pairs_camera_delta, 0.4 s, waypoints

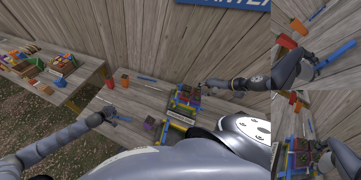R 431 13 575, -5 55 84, -59 -69 42, 27, tips 15 26 124, 24 68 125, 6 68 125, -10 41 66, -21 39 59. L -165 189 667, 0 58 82, -28 78 -55, 9, tips 16 -34 124, 24 -59 125, 6 -58 126, -10 -41 59, -21 -40 54. Base. Camera 702, 0 -58 -82

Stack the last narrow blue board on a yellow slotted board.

R: position x=-11 y=-73 z=+62 rotation rx=-0.4 ry=+8.8 rz=+10.4 thumb thumb_x=-1 thumb_y=+0 thumb_z=+0 index index_x=+0 index_y=+0 index_z=+0 middle middle_x=+0 middle_y=+0 middle_z=+0 ring ring_x=+0 ring_y=-1 ring_z=+0 little little_x=+0 little_y=+0 little_z=+0 | L: position x=+0 y=-1 z=-2 rotation rx=-0.1 ry=+0.0 rz=+0.0 grip=-9 thumb thumb_x=+1 thumb_y=-16 thumb_z=-6 index index_x=-1 index_y=+8 index_z=-3 middle middle_x=-1 middle_y=+9 middle_z=-4 ring ring_x=+0 ring_y=+0 ring_z=-2 little little_x=+0 little_y=-1 little_z=-2 | base forward=+0 left=+0 turn_left=+0.0
